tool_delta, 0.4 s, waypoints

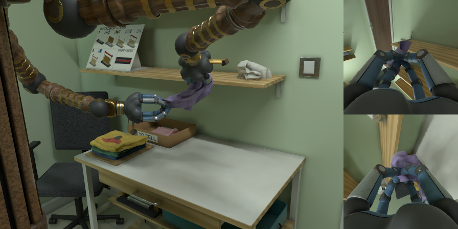R 111 186 1193, 22 48 85, -77 62 -15, 7, tips 0 -13 177, 13 0 176, 0 14 176, -13 0 177. L -34 319 1216, 99 5 11, -12 70 70, 2, tips 0 12 175, 11 0 174, 2 -10 174, -10 2 174. Base. Camera 617, -1 28 96, 100 4 0

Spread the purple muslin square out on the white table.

R532501508502493498493t500520487i473500481m501471479r530500479 L462473482483518500498t500486491i476500483m498523484r523498484 B500500500
